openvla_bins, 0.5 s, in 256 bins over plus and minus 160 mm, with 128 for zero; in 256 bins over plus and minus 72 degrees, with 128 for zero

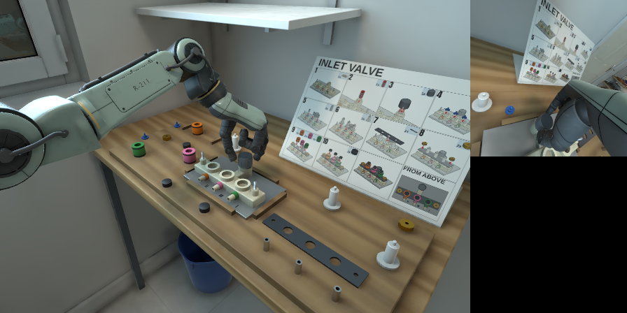R 26 -4 705, 2 86 51, 100 -2 0, 24, tips 20 26 149, 20 84 149, 8 53 76, -14 51 68. Base. Camera 448, -2 -86 -52

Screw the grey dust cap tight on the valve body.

128 127 129 127 78 98 56 127 128 128 128 130 129 127 127 136 128 127 135 128 128 128
